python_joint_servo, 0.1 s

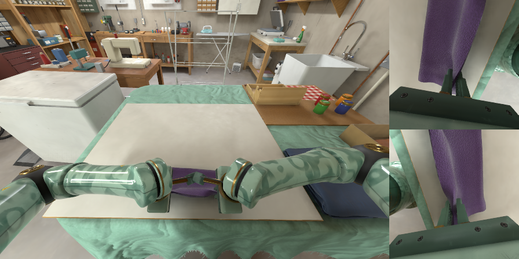R joints 82 33 -92 137 87 -110 47, 371 -77 849, 29 11 -95, 96 0 29, 12. L joints 68 29 -79 135 99 -137 56, 374 89 849, 29 0 -96, -96 1 -29, 9. Torso joints 257. Base. Head 0 42. Camera 184 0 1299, 74 0 -67, 0 -100 0
right.servo_j([1.425, 0.577, -1.608, 2.387, 1.518, -1.924, 0.828])
right.gripper.move(0.012)
left.servo_j([1.190, 0.512, -1.380, 2.358, 1.734, -2.399, 0.977])
left.gripper.move(0.009)
torso.move(0.257)
base.move(0.000, 0.000, 0.000)
head.move(-0.001, 0.732)

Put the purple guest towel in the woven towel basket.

right.servo_j([1.474, 0.569, -1.589, 2.394, 1.591, -1.948, 0.863])
right.gripper.move(0.007)
left.servo_j([1.253, 0.511, -1.369, 2.359, 1.807, -2.400, 0.987])
left.gripper.move(0.006)
